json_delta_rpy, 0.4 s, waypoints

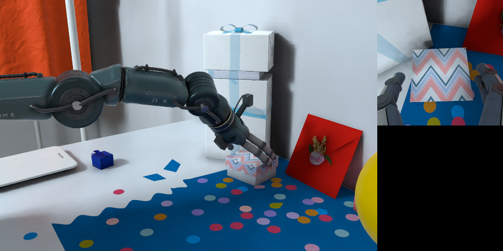R 753 37 63, 66 16 -74, 23 -97 0, 100, tips 0 -58 122, 10 56 123, -10 56 123. Camera 201 -658 424, 47 82 -32, 86 -50 -3

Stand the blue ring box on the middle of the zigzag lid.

{"arm": {"position": {"x": -52.9, "y": 32.9, "z": 42.9}, "rotation": {"roll": -1.8, "pitch": 1.7, "yaw": 15.0}, "thumb": {"thumb_x": 0.0, "thumb_y": 0.2, "thumb_z": 0.1}, "index": {"index_x": 0.0, "index_y": -0.1, "index_z": 0.1}, "middle": {"middle_x": 0.0, "middle_y": -0.1, "middle_z": 0.1}}}
